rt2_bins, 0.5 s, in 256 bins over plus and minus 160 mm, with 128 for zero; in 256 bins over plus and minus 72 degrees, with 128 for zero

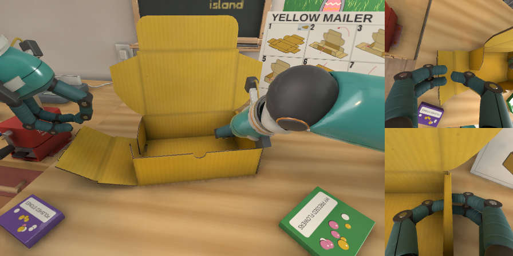R 565 -107 22, 73 6 -69, 15 -99 7, 4, tips 0 -13 129, 12 9 130, -12 8 129. L 498 215 88, 37 -28 -89, 3 -95 31, 6, tips 0 12 129, 12 -11 130, -12 -11 130. Base. Head 0 32. Camera 196 0 267, 85 0 -53, 0 -100 0

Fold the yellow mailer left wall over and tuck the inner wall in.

0 128 128 128 128 128 128 254 128 128 128 128 128 128 128 128 128 123 145 123 121 138 125 244 128 128 128 128 128 128 128 128 128 128 128 128 128 128
